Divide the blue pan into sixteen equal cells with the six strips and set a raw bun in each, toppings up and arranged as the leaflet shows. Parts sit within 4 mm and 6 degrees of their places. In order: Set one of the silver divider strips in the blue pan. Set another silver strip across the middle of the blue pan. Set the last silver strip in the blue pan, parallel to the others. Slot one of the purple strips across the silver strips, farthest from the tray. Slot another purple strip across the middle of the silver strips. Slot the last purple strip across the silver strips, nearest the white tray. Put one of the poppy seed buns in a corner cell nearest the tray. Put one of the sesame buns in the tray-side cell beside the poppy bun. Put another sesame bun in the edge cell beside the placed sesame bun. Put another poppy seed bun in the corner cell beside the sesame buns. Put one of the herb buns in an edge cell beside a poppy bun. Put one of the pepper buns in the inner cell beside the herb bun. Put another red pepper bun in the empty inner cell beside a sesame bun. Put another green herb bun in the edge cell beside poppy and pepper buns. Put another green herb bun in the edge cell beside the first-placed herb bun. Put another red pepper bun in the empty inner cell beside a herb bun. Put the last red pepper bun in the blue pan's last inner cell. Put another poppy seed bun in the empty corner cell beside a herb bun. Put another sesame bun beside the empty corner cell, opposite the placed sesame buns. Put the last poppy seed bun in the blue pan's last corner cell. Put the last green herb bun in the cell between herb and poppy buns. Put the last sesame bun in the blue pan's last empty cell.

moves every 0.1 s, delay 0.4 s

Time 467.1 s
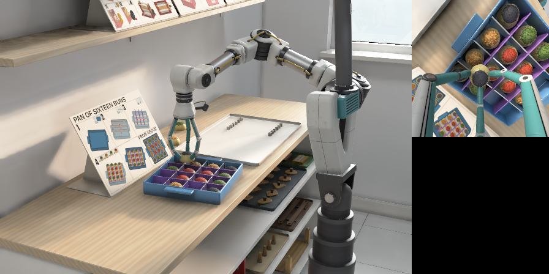C519 R477686735501600500486500401040t500471699i523514699m480511699e549596789

R472500457500497501500i495497498m508495497
R481499469
R490499483
R496499492
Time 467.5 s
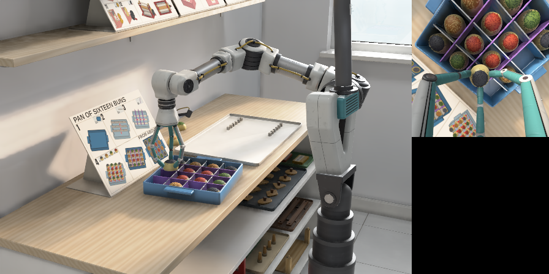C519 R463686715501600500489500401040t500471699i523514699m480511699e538601767

hold
hold
hold
hold
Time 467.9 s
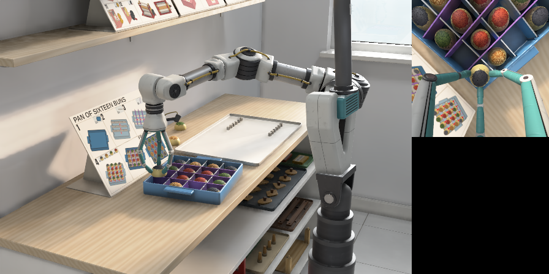C519 R456687703501600500492500400039t500471699i523514699m481511698e533606752

hold
R502498501
R502498502
hold
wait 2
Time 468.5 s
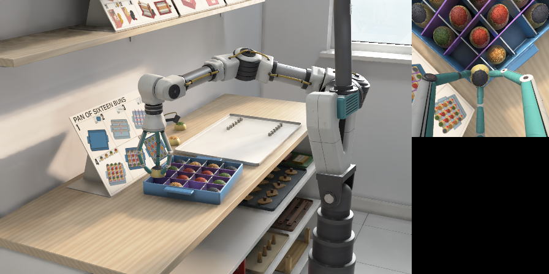C519 R455687702500600500492500400039t500471699i523514699m481511698e533606751

hold
R500502499
R499505498
R498510497
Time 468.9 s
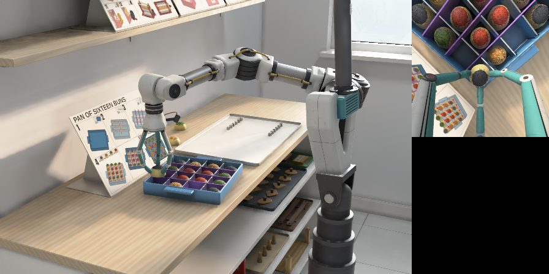C519 R455686703500600500492500400039t500471699i523514699m481511698e533606752

R497514496
R498516497i495497499m506495499
R499516497
R500514499
R501510500t500504499i496497499m505497498
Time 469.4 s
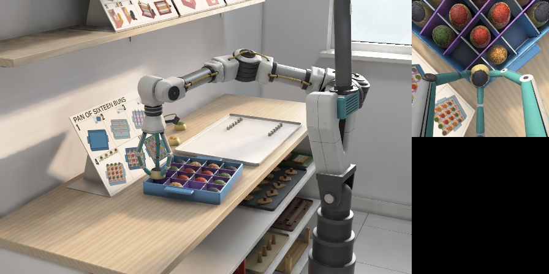C519 R454689703500600500492500400039t500471699i523514699m481511698e533607751

R501505500t500501500i499499500m502499499
R501500500t500499500i501500500m499500500
Rt500499500i501501500m499501500
Rt500498500i502501500m498501500
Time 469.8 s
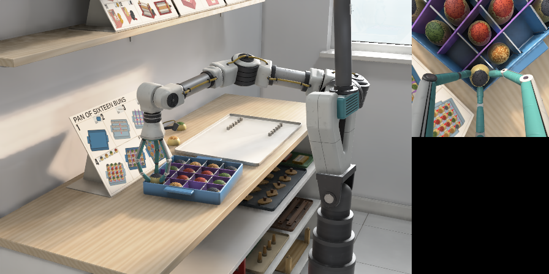C519 R454694702500600500492500400039t500471699i523514699m481510699e532611750

Rt500496500i503502500m493505500
Rt500498500i503502500m492505500
Rt500499501
Rm494504501
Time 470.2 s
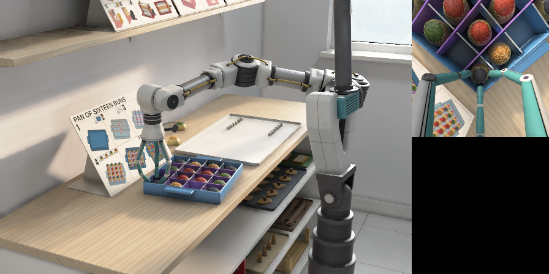C519 R454695702500600500492500400041t500470699i524514699m480511699e532612750

R501496499m494504501
R501491499m493505502
R501483504m493505502e501492500
R502477511m495504501e503486505
R503476526i501500500m499501500
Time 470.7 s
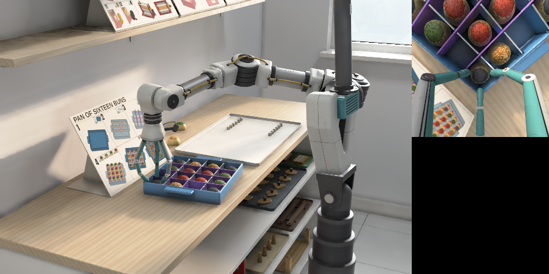C519 R454695702500600500492500400049t500467699i527516699m476513698e532611750

R504483541m502499500
R505491555m503498500
R505496564e512494547
R506498567
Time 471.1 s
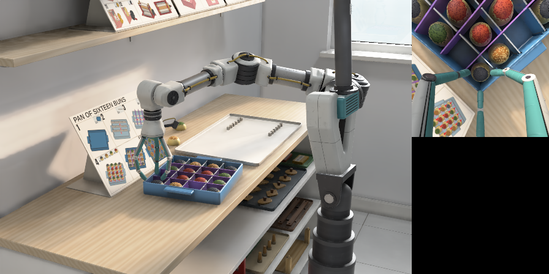C519 R454691703500600500492500400055t500467700i527516699m469518700e532609751

R507498568
R507498569
R507499569e517502542
R506499566e517502537
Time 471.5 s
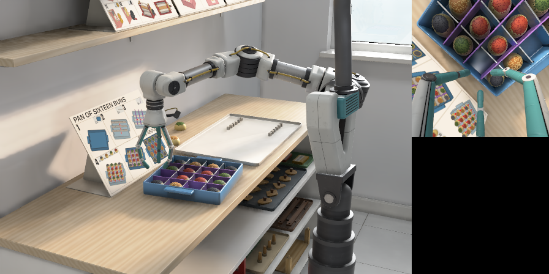C519 R455687716500600500492500400054t500467700i528516699m470517700e535605763

R506499561e514501530
R505499551
R504499538501500500500
R502498523
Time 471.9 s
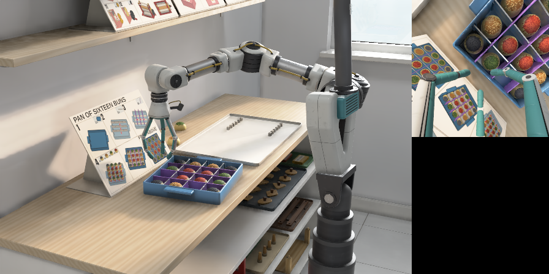C519 R457686741500600500492500400053t500467700i528516699m471517700e541605779

hold
hold
hold
hold
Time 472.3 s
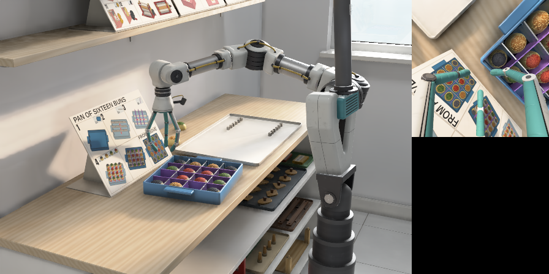C519 R458687760500600499492499400053t500467700i528516699m471517700e546605788

hold
hold
hold
R500499497
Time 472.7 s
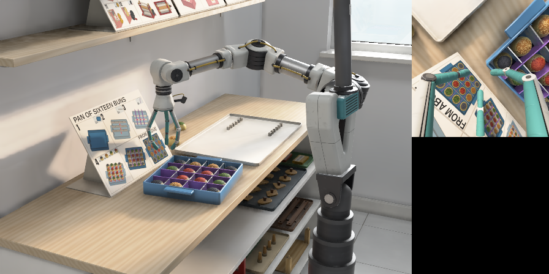C519 R459686762500600500492500400053t500467700i528516699m471517700e547605790

hold
hold
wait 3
R500498498
Re499504500
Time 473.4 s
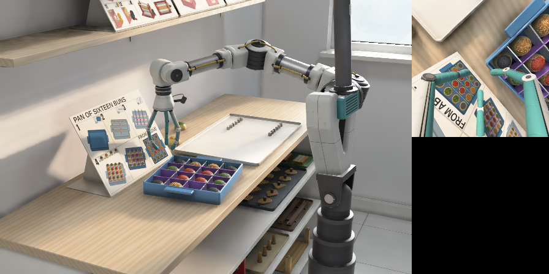C519 R458686762500600500492500400053t500467700i528516699m471517700e546605789

Re498507501
R501498499e498509503
Re499511505
Re498511505
R501497499e498512505
Re496515505
Re496516506
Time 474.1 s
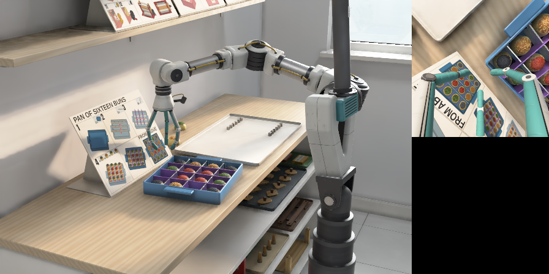C519 R458686762500600500492500400053t500467700i528516699m471517700e546606790

Re496516507
Re496516507
Re496517507
R501499498e495516506
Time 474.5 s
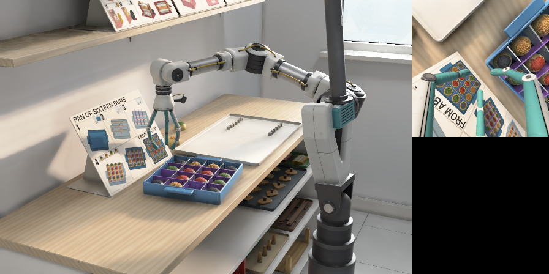C519 R458686762500600500492500400053t500467700i528516699m471517700e546609792

Re495515505
R501500498e495514505
Re494513503
hold
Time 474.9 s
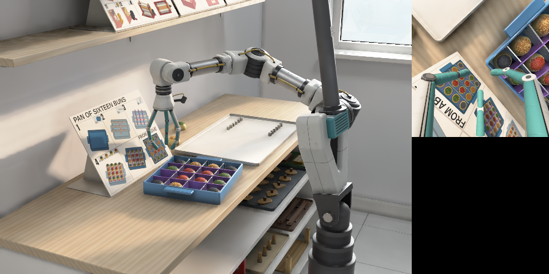C519 R458686762500600500492500400053t500467700i528516699m471517700e545614794

R500500499e497508502
hold
R500501499
hold
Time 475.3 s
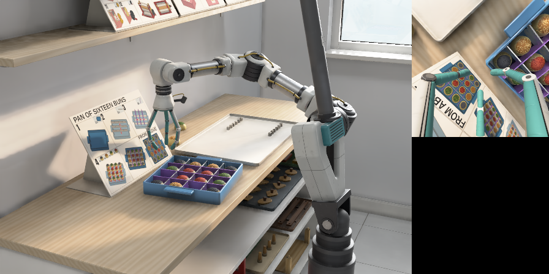C519 R459686762500600500492500400053t500467700i528516699m471517700e544618796

hold
hold
hold
hold
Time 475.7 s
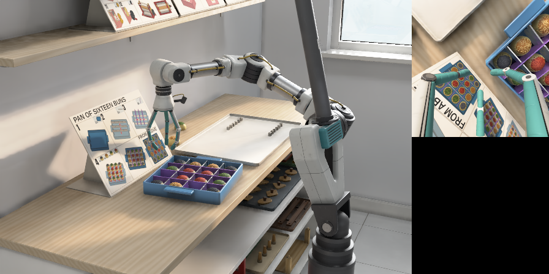C519 R458687762500600500492500400053t500467700i528516699m471517700e544619797

B500499501
R502499498 B501497503
R502500498500501500500 B502495505
R503499498500502500500 B503492506
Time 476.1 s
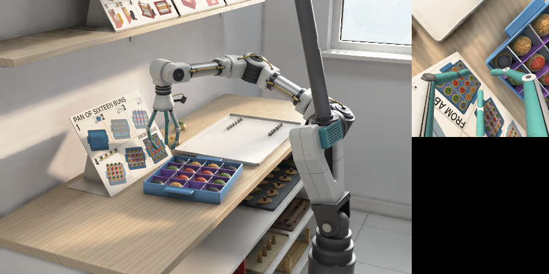C519 R458686762500600500492500400053t500467700i528516699m471517700e544619797

R503499498 B504490508
R504499498500502500500 B505489510
R504499498500503500500 B505488512
R504500497500503500500 B505486513
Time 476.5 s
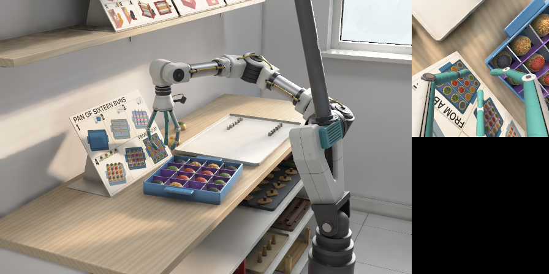C519 R458686762500600500493500400053t500467700i528516699m471517700e543619798

R505499497500503500500 B506485513
R505499497500503500500 B506485513
R504499498500504500500 B506485513
R504499496500504500500 B506486513
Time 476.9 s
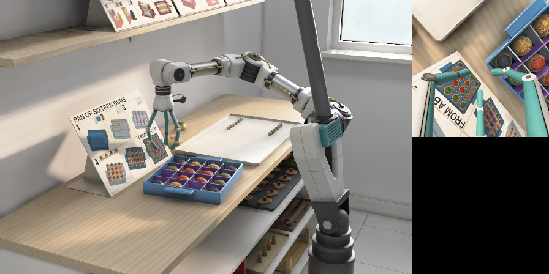C519 R458686762500600500493500400053t500467700i528516699m471517700e542619801

R504499496500504500500 B506487512
R504500496500503500500 B505488511
B504489510
R504499497500502500500 B504490509
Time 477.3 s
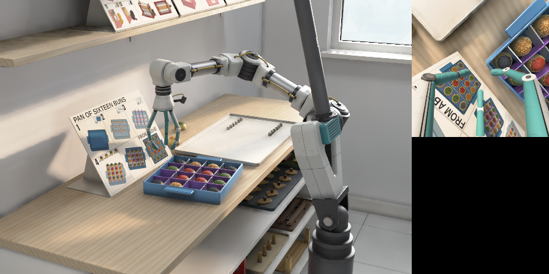C519 R458686762500600500493500400053t500467700i528516699m471517700e540618805

B503492507
B502495505
R502499498500501500500 B501498502
hold
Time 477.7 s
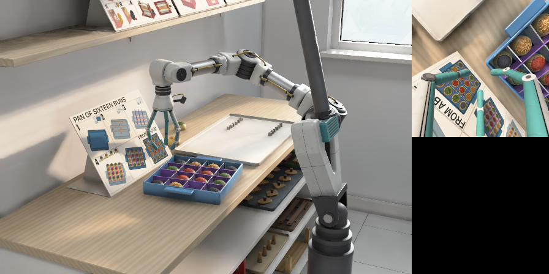C519 R458686762500600500492500400053t500467700i528516699m471517700e538618809

hold
hold
hold
R503499504t500498500i502501501m499500500
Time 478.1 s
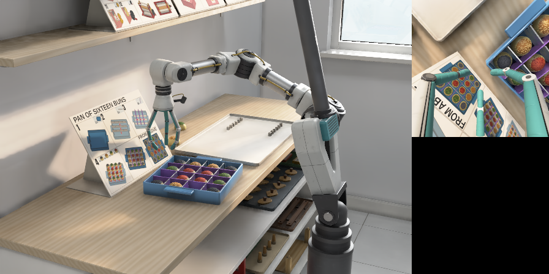C519 R458686762500600500493500400053t500467700i528516699m471517700e536618811

R507500511
R513500525i501501500
R518501538e520501533
R522501552
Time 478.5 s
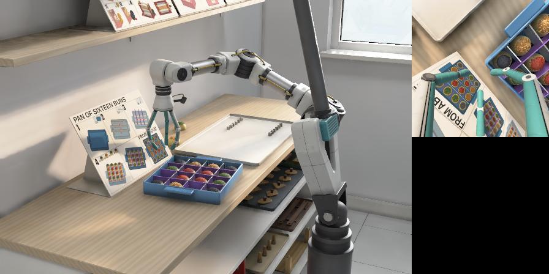C519 R458686762500600500492500400053t500467700i528516699m471517700e537618811

R524501559
R522501564e532507543
R520501566e531508538
R515501568e529510534
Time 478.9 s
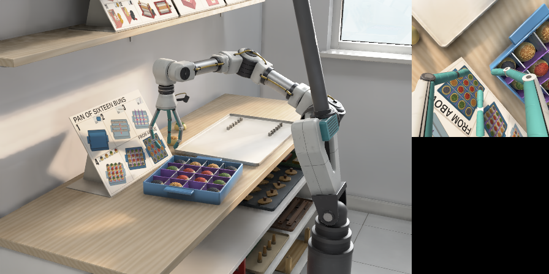C519 R461687767500600500492500400056t500466700i530517700m470517700e540618817

R511500568e525511529
R507499569e520511523
R504500569e518511520
R500500569e513513516
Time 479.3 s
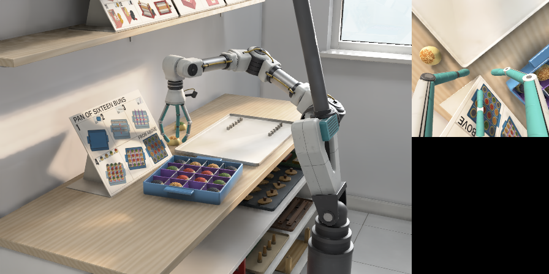C519 R469687789500600499492499400056t500466700i530517699m470517700e551619831

R497499569e508513512
R496498569e503512508
R496499569e499511505
R495500570e497512503
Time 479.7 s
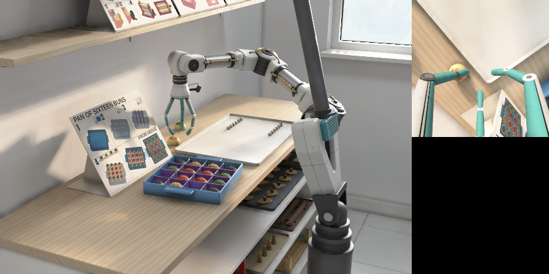C519 R471688809500600499492499400056t500466700i530517699m470517700e559622840

R496498569e493509499
R496498568
R496499568
R496502563
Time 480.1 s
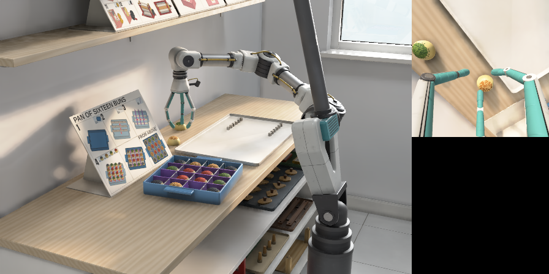C519 R470688835500600499492499400056t500466700i530517699m470517700e562626843

R496505556
R498509539
R499511523
R501509509
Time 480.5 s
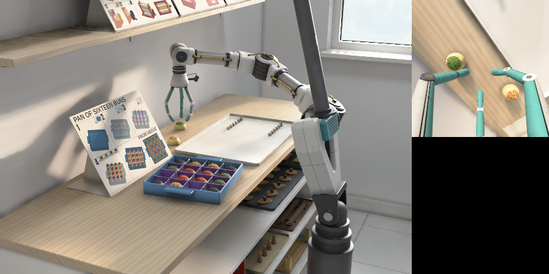C519 R469688857500600499492499400056t500466700i530517699m470517700e559628843

hold
hold
hold
hold
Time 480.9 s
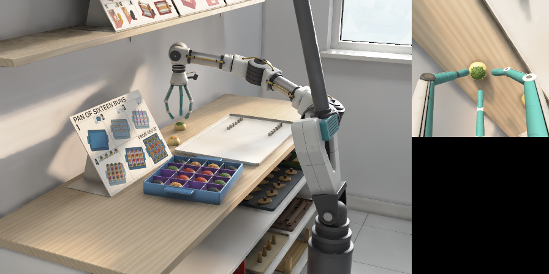C519 R468691873500600499492499400056t500466700i530517699m470517700e553632839

hold
R501501498
R501504498
R501510497
R501514497
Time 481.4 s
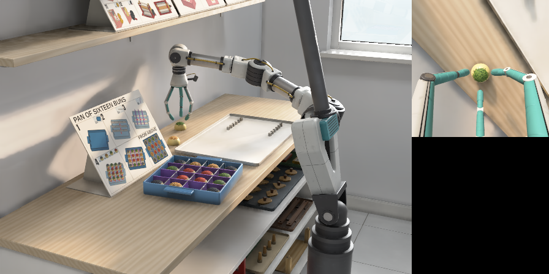C519 R468692874500600500492500400056t500466700i530517699m470517700e553633840

R501517497e499508502
R501517498t500503500i498499500m502499499
R501515498t500504499i496497499m506497498
R501510498t500502500i499499500m502499500
